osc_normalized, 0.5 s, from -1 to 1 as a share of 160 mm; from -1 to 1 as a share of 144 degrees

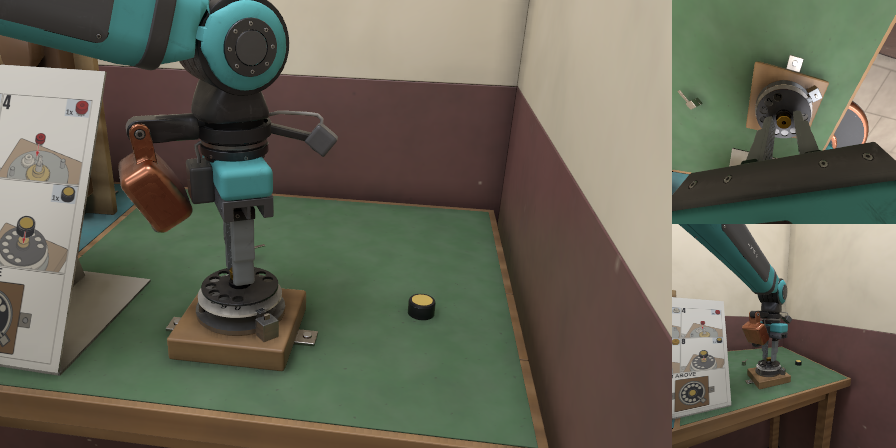R 278 -381 886, 0 0 -100, -95 -30 0, 27. Camera -291 -452 1189, 91 -4 -41, -4 -100 2

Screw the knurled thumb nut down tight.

[0.002, 0.004, -0.003, 0.000, 0.001, -0.094, 0.82]
